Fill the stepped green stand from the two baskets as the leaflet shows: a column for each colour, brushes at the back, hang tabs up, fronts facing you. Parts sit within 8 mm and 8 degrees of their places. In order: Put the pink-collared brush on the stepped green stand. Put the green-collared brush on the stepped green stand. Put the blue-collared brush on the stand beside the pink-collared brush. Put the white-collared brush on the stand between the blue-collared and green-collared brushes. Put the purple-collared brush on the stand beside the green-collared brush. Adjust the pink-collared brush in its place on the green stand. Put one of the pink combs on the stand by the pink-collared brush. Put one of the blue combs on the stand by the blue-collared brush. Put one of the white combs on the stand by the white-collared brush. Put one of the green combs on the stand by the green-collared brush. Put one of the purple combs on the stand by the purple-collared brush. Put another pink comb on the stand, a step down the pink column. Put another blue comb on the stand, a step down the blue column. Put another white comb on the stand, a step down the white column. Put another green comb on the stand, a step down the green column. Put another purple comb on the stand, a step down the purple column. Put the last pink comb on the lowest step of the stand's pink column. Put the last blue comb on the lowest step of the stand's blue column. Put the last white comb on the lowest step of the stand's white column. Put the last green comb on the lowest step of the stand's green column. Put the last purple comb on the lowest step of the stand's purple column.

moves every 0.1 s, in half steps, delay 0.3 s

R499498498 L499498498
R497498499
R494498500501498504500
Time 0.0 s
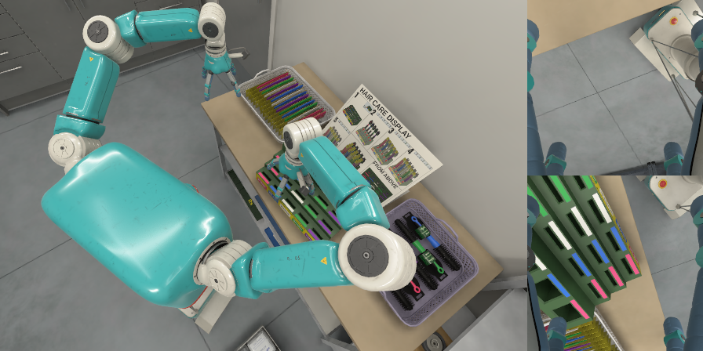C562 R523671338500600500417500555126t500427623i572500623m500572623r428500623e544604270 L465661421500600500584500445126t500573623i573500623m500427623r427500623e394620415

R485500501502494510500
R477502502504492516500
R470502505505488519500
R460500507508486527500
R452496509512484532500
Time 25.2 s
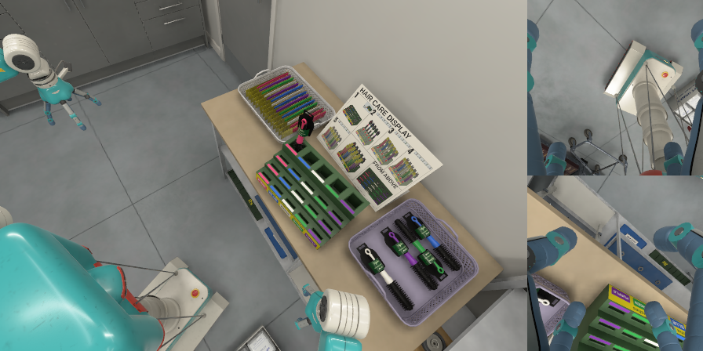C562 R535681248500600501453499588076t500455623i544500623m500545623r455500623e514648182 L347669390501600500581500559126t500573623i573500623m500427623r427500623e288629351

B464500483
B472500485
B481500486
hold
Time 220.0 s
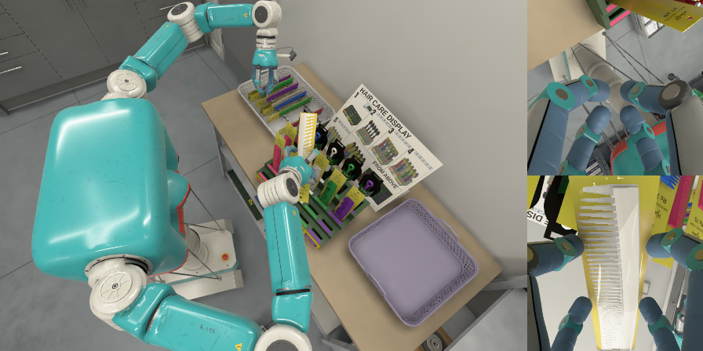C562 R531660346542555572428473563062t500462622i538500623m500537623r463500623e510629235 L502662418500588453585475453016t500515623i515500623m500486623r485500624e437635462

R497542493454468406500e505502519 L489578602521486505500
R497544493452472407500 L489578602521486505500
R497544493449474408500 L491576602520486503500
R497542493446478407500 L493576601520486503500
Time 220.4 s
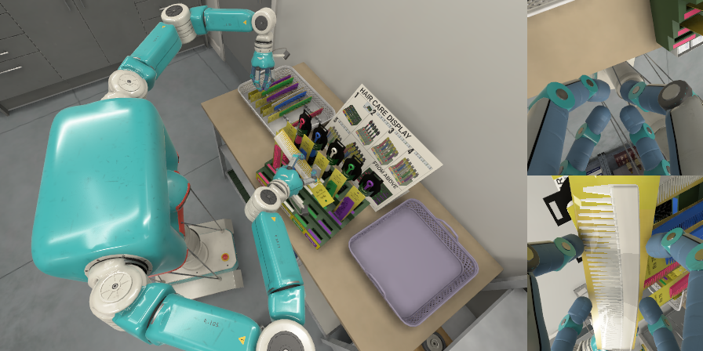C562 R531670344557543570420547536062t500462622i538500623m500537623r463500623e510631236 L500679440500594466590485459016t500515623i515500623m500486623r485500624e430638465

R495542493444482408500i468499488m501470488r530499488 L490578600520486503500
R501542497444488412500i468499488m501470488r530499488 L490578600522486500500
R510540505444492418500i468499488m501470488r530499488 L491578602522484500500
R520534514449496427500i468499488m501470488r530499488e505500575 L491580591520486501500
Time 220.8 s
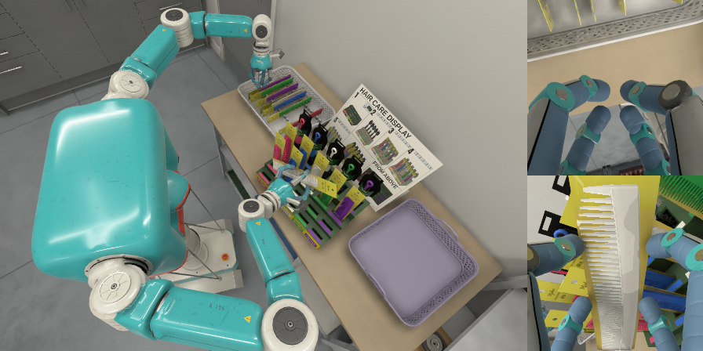C562 R531680342568527568468595495062t500462622i538500623m500537623r463500623e512633242 L499697463500598480594494467016t500515623i515500623m500486623r485500624e427643466

R531528525456498440500i468498488m501470488r530498488 L494580575517488500500
R532520529465500453500i468498488m501470488r530498488 L497570548513490500500
R525514522475500467500i468498488m501470488r530498488 L497558520508494499500
R516506513484500480500i468498488m501470488r530498488 L497534503
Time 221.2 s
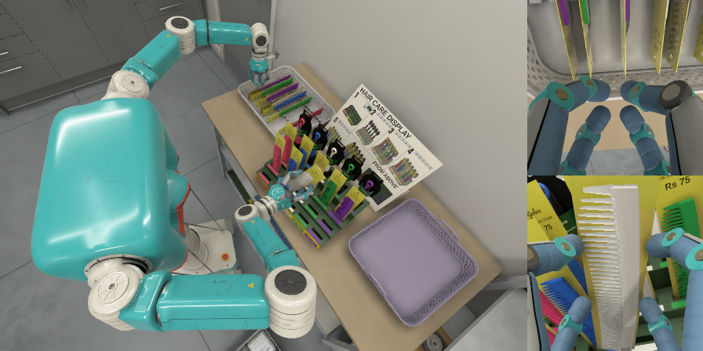C562 R534688344576511564525586456062t500462622i538500623m500537623r463500623e514634256 L497714484500600495597499477016t500515623i515500623m500486623r485500624e428649466

R506500504i468498488m501470488r530498488
R500498500499502498500i468498488m501470488r530498488
Ri468498488m501470488r530498488
R497498499i468498488m501470488r530498488
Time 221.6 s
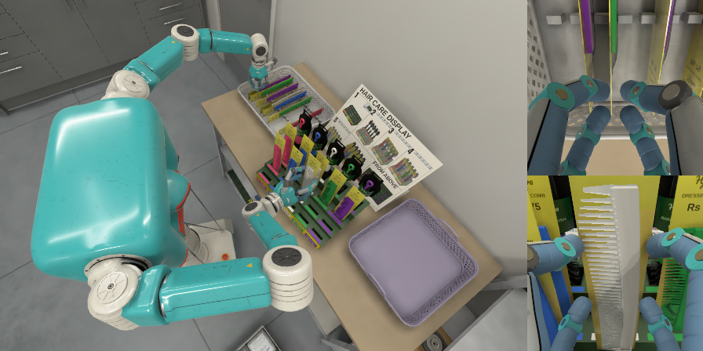C562 R540691348577505563542570443062t500462622i538500623m500537623r463500623e513635267 L497725488501600499598499481016t500515623i515500623m500486623r485500624e430655464

Ri468498488m501470488r530498488
Ri468498488m502470488r530498488
Ri468498488m502470488r530498488
R497498499i468498488m502470488r530498488
Ri468498488m502470488r530498488
Ri468498488m502470488r530498488
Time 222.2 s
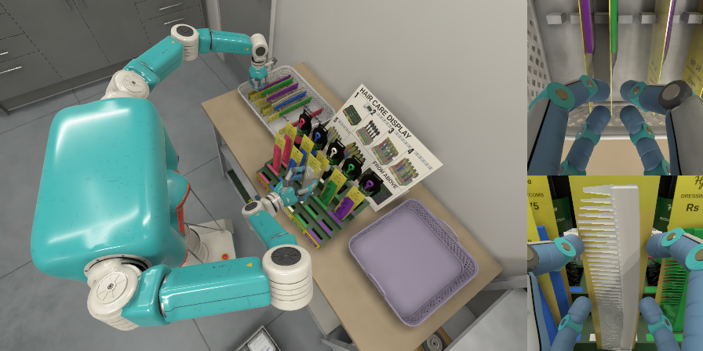C562 R540691348578505563542570443062t500462622i538500623m500537623r463500623e513636267 L497725488501600500598499481016t500515623i515500623m500486623r485500624e430655464

Ri468498488m502470488r530498488
Ri468498488m502470488r530498488
Ri468498488m502470488r530498488 L501494497502500499500t500505500i505500500m500495500r495500500
Ri468497488m502470488r530497488 L505480490506498493500t500513500i513500500m500486500r487500500
Ri468497488m502470488r530497488 L508462480511498485500t500521500i521500500m500479500r479500500
Ri468497488m502470488r530497488 L512444468515500477500t500525500i526500500m500474500r474500500
Ri468497488m502470488r530497488 L517428460519500471500t500527500i529500500m500472500r471500500
Ri468497488m502470488r530497488 L520416452523500466500t500527500i529500500m500471500r471500499
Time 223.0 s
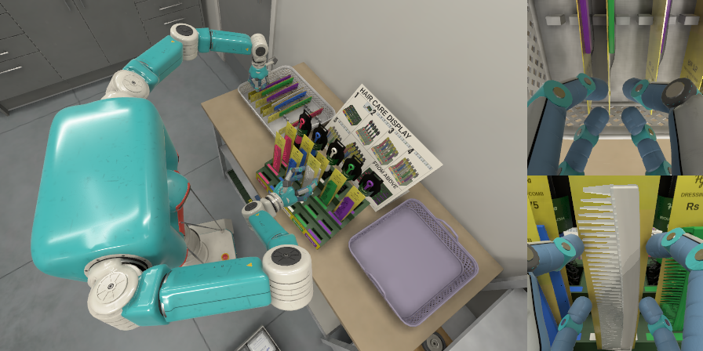C562 R540691348578505563542570443062t500462622i538500623m500537623r463500623e513636267 L497724488502600502598498481025t500520623i518500623m500482623r482500624e429654465

Ri468497488m502470488r530497488 L523410449526500462500t500528499i529500499m500471499r471500499
Ri468497488m502470488r530497488 L523408447526500460500t500519500i523500499m500476499r477500499
Ri468497488m502470488r530497488 L525408446526500460500
Ri468497488m502470488r530497488 L525408448525500463500t500506500
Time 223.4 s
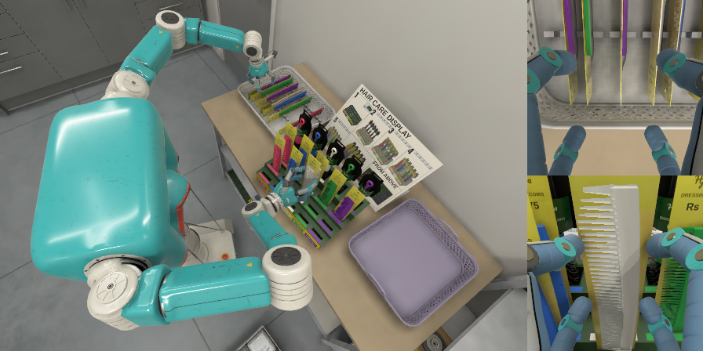C562 R540691348578505563542570443062t500462622i538500623m500537623r463500623e513636267 L502709480523596516596481480087t500551624i549500624m500451624r451500624e418645469

Ri468497488m502470488r530497488 L524410450525500463500
Ri468497488m502470488r530497488 L522420456523500466500t500502499
Ri468497488m502470488r530497488 L518430461521500471500
Ri468497488m502470488r530497488 L514448469515500477500
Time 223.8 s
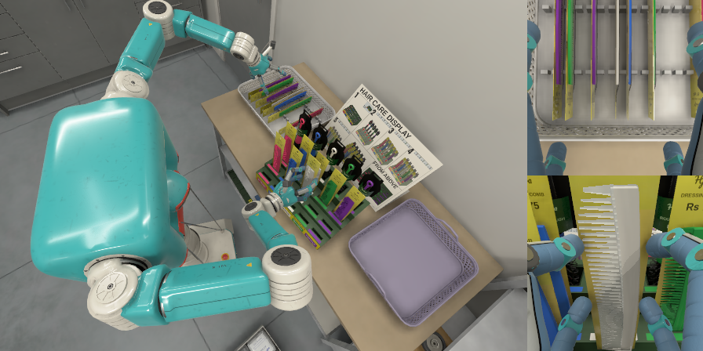C562 R539691348578505563542570443062t500462622i538500623m500537623r463500623e513636267 L508689469549580534587458473126t500571624i572500623m500427623r428500623e413638469

Ri468497488m502470488r530497488 L509464479510500486500e508496499
Ri468497488m502470488r530497488 L503482490e507492497
Ri468497488m502470488r530497488 L499492498501500497500
Ri468497488m502470488r530497488
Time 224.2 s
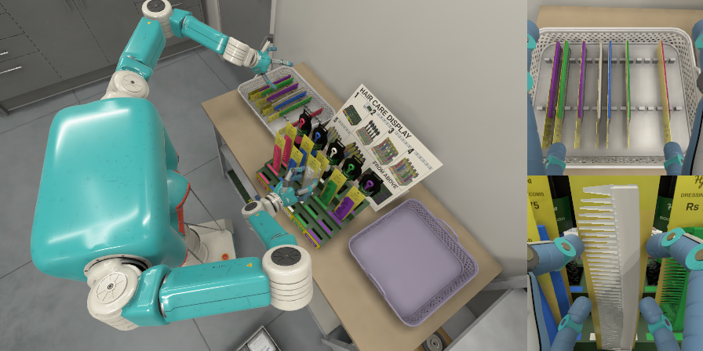C562 R539691348578505563542570443062t500462622i538500623m500537623r463500623e513636267 L513674461565561545576445466126t500573623i573500623m500427623r427500623e413637469

Ri468497488m502470488r530497488
Ri468497488m502470488r530497488
Rt500522494i468497488m503470489r530497489
Ri468497488m503470489r530497489
